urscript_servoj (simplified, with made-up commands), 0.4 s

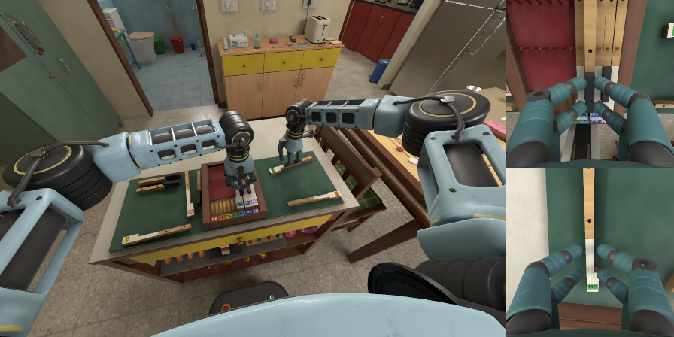R joints 99 39 -121 77 -77 67 25, 552 -252 858, 0 0 -100, -99 -17 0, 17, tips 18 -16 131, 19 17 131, -19 17 131, -19 -17 131. L joints 87 8 -94 85 -95 85 -12, 452 -43 908, 4 0 -100, 0 -100 0, 7, tips 19 11 130, 19 -11 130, -19 -11 130, -19 12 130. Torso joints 681. Base. Camera 129 -17 1375, 62 -13 -78, -20 -98 0
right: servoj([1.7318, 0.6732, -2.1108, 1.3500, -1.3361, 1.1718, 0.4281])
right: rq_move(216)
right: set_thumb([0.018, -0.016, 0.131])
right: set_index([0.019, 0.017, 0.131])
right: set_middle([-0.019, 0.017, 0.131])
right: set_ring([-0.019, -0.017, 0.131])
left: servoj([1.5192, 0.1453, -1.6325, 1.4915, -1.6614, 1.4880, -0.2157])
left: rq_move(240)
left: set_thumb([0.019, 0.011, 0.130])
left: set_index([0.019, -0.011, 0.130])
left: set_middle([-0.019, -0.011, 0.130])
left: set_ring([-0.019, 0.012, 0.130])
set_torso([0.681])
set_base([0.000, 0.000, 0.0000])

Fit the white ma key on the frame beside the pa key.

right: servoj([1.6768, 0.6562, -2.1179, 1.3215, -1.3542, 1.1226, 0.4260])
right: rq_move(232)
right: set_thumb([0.018, -0.013, 0.131])
right: set_index([0.019, 0.013, 0.131])
right: set_middle([-0.019, 0.013, 0.131])
right: set_ring([-0.019, -0.012, 0.131])
left: servoj([1.5051, 0.1489, -1.6424, 1.4913, -1.6723, 1.4717, -0.2172])
left: rq_move(255)
left: set_thumb([0.019, 0.002, 0.126])
left: set_index([0.019, 0.003, 0.123])
left: set_middle([-0.019, 0.004, 0.123])
left: set_ring([-0.019, -0.004, 0.123])
